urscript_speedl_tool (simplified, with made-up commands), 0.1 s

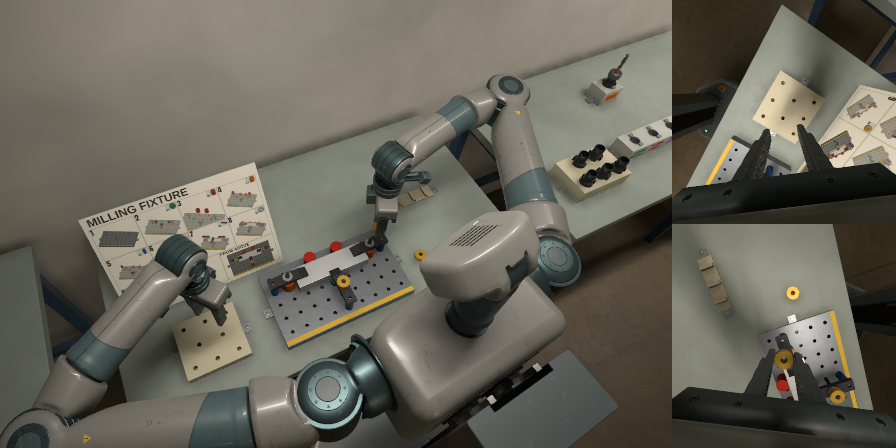R 151 990 645, 1 100 0, -1 0 -100, 33. L -247 979 393, 0 100 0, -91 0 40, 48. Base. Camera 1136, 3 83 55, 100 -4 0

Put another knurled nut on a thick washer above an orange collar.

right: speedl(in_tool([-0.010, 0.008, 0.047, 0.00, 0.00, 0.00]), a=5)
right: rq_move(255)
left: speedl(in_tool([0.000, 0.000, 0.000, 0.00, 0.00, 0.00]), a=5)
left: rq_move(159)
set_base([0.000, 0.000, 0.00])
